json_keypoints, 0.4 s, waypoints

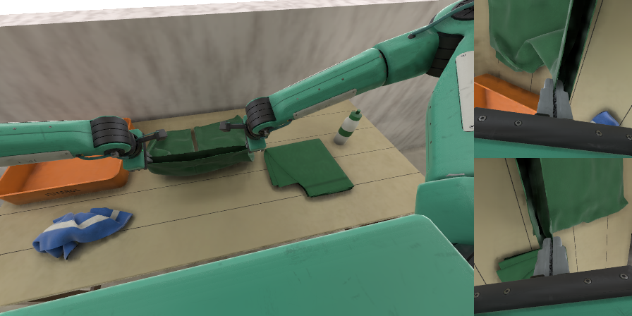R 551 -150 175, 40 1 -92, 92 1 40, 2. L 555 200 176, 40 0 -92, -92 0 -40, 2. Base. Head -12 52. Camera 129 -16 658, 60 -13 -79, -21 -98 0
{"right": {"points": [503.2, -150.8, 285.2, 541.3, -150.1, 170.9, 561.3, -149.9, 179.6]}, "left": {"points": [506.2, 200.1, 285.8, 544.4, 199.7, 171.5, 564.6, 199.6, 180.4]}, "base": [0.0, 0.0, 0.000], "head": [-0.209, 0.906]}

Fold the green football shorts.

{"right": {"points": [450.6, -149.9, 232.5, 488.2, -149.8, 118.0, 507.3, -149.6, 126.2]}, "left": {"points": [454.0, 202.7, 233.4, 491.2, 202.7, 118.8, 511.6, 202.6, 127.5]}, "base": [-0.2, -0.1, 0.000]}
